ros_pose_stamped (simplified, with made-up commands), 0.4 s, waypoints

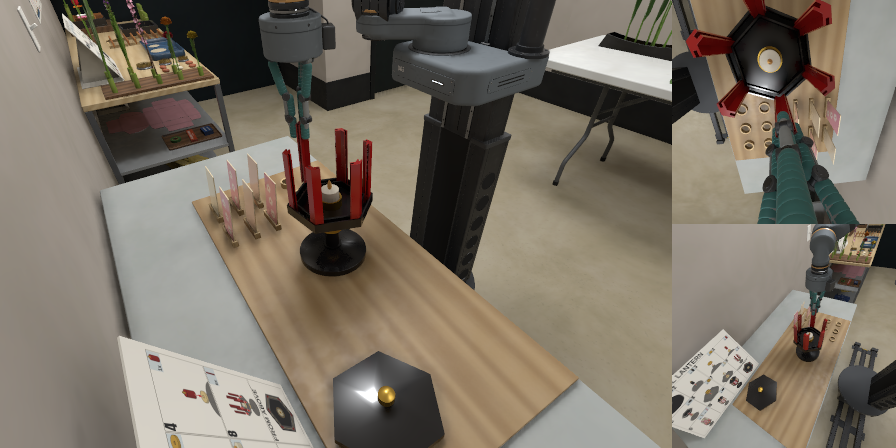R 519 111 282, 0 0 -100, 77 63 0, 11. Base. Camera 809 723 594, -39 -67 -63, -85 53 -3
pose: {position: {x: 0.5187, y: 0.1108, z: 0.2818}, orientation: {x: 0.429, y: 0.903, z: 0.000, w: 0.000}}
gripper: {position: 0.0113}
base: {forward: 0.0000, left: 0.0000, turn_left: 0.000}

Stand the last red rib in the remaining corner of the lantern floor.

pose: {position: {x: 0.5179, y: 0.1102, z: 0.2759}, orientation: {x: 0.425, y: 0.905, z: 0.002, w: 0.000}}
gripper: {position: 0.0000}
base: {forward: 0.0000, left: 0.0001, turn_left: 0.000}
